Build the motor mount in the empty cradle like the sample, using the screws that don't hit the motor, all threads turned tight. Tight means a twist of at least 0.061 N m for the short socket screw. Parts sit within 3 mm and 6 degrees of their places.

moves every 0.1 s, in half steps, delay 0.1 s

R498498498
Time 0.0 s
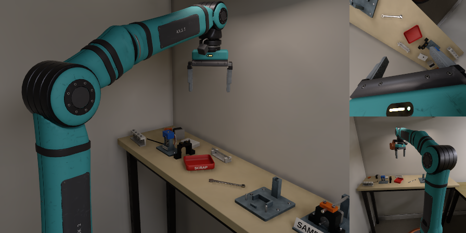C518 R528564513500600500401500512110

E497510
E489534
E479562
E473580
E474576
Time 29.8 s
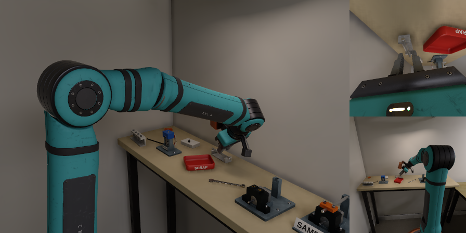C518 R542622526478576562415516450022

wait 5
R494506506
R492514514
R489522519
R491522520
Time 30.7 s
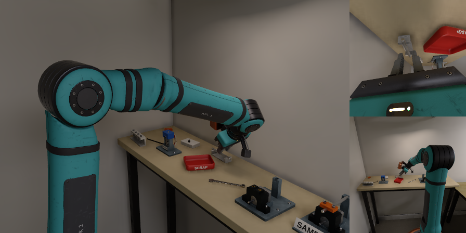C518 R542623527478576562415515450022

R493518517
R494514515
R495508509
hold
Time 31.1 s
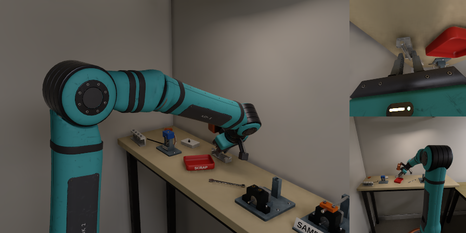C518 R541627531478576562415515450022

hold
R497498498500500500478
hold
hold
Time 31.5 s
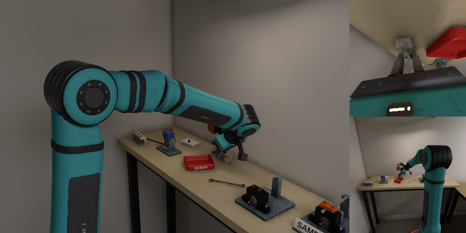C518 R540628531478576562415515450010

hold
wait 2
R500480496
R504464486500506500500
R511452458499522502500
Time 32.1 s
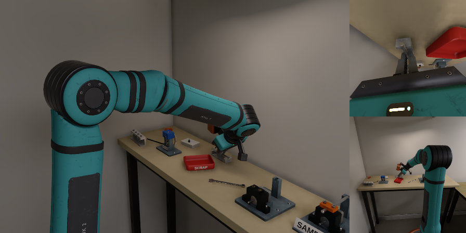C518 R540627531478576562415515450006

R518454425498542503500
R525462395498560504500
R531470375497570505500
R535476366498574506500
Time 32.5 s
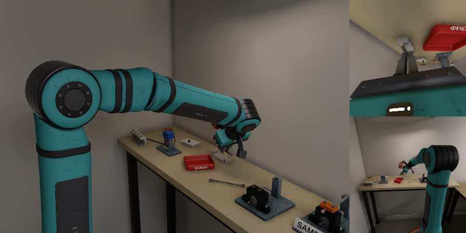C518 R543620521488576564407513467006

R535478362498576508500
R534478359499576508500
R535476359500578506500
R535476356501578506500
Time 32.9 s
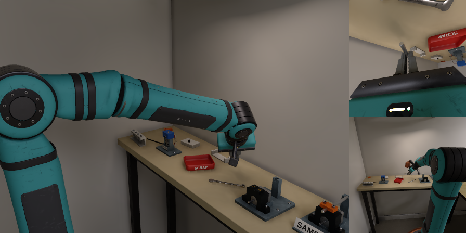C518 R549617499512576564401508509006

R534476356501578506500
R534478357502578506500
R533478358502576505500
R533484367503572505500
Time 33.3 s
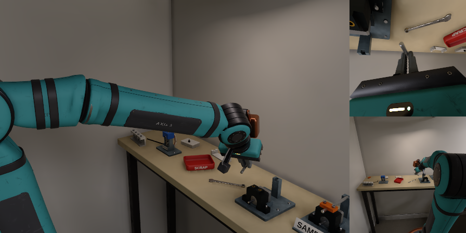C518 R555613476535576554414504551006

R530492383505564504500
R526504416504546502500
R520516448501530501500
R511516476
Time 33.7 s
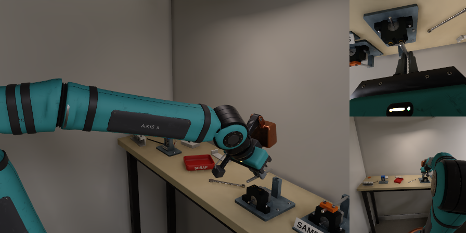C518 R561612455552576539440500580006

hold
hold
hold
hold
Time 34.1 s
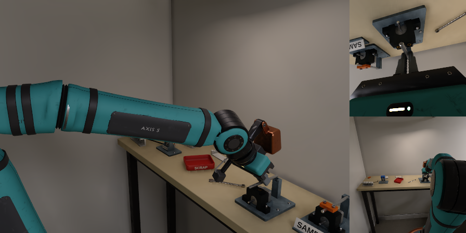C518 R562614453553577537443500582006

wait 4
R499500497
R501504498
R501508498
R501508498
R501510498
R501510498
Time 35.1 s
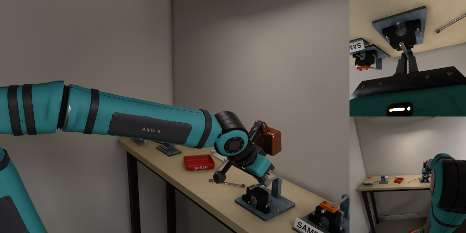C518 R562615453553577537443500582006

R501508498
hold
hold
hold
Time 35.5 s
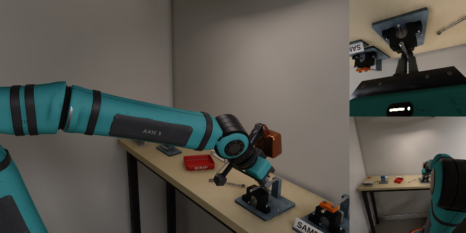C518 R562617453553576537443500582006

hold
hold
R501500498
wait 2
R498500499499500502513
hold
R498500499
hold
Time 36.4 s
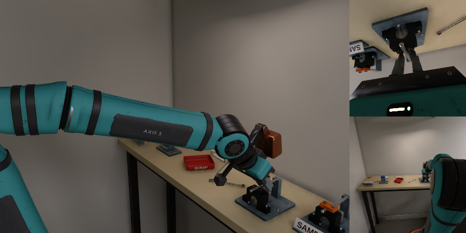C518 R562617453553577536443500582019

R496488495
R491472492
R481454504501498498500
R471444528501492498500
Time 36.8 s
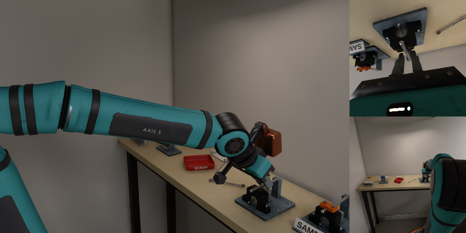C518 R562615453552577536443500582019

R460444562501486498500
R451450590500478500500
R445462611500474500537
R442472622500472500500
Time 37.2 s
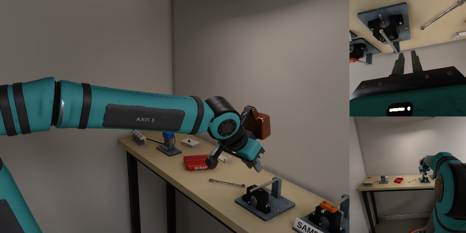C518 R555606463550577541437500577020

R441482628501470498500
R441486628503470500500
R439490629503470500500
R439492629503470500500
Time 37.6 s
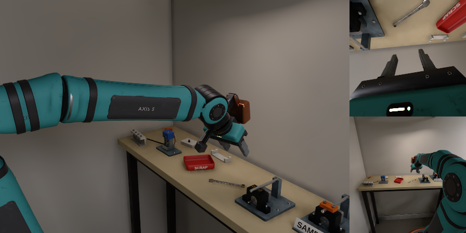C518 R546603484543576548425501566056

R439494630503470500500
R438496629503468500500
R438496627503468500500
R438498628503470501500
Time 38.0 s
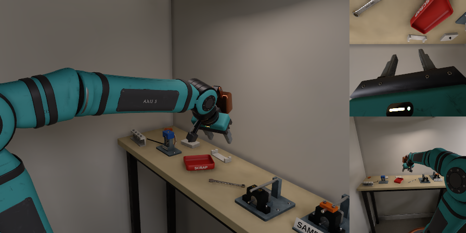C518 R536602506534576555415501552056

R438498628503470501500
R437500630503470501500
R438498629502470499500
R437498629502470499500
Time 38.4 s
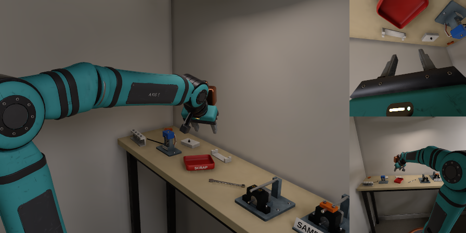C518 R524602530523576561406501535056

R439498628503470501500
R439500628503468501500
R438504628502470501500
R438506628502470500500
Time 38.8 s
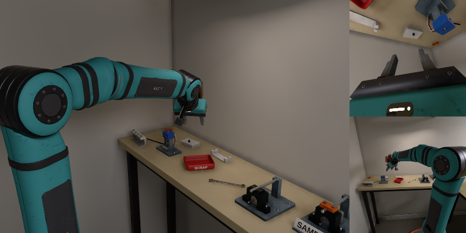C518 R514603552513576564402501519056

R436510626502470502500
R438514624502470502500
R439518625502470502500
R439526624504470500500
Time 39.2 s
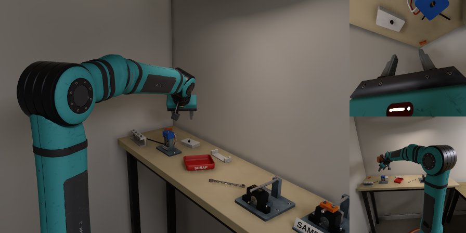C518 R504605573501575566400500502056

R442540619504472500500
R445558611502474500500
R451568599502478500500
R459574582502480500500
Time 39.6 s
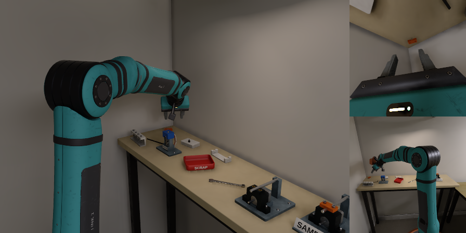C518 R496612590493575566401500488056

R469564562502486500500
R481552543
R489532526
hold
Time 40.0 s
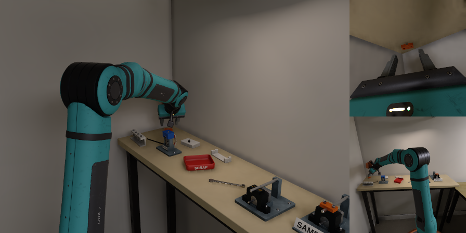C518 R491624601488575565402501481056

hold
R498498498
hold
R500498498500498500500
hold
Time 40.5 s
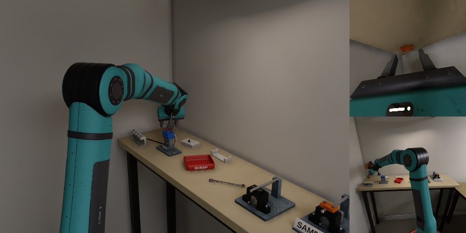C518 R491624602487574566402500481056

hold
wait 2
R497504505
R495512513
R494520519
